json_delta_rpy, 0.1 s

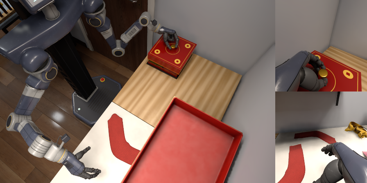R 500 -421 930, 28 50 -82, 87 -50 0, 96, tips 15 -12 123, 21 106 124, 4 106 125, -13 107 122, -28 104 102. L 512 367 916, 61 -41 -68, -65 -75 -12, 19, tips 15 -29 124, 24 -63 126, 6 -62 125, -10 -43 56, -22 -42 51. Base. Camera 744 -362 1806, -26 35 -90, 85 53 -4

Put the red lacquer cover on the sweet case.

{"left": {"position": {"x": -1.3, "y": 0.0, "z": -7.7}, "grip": 0.04}}
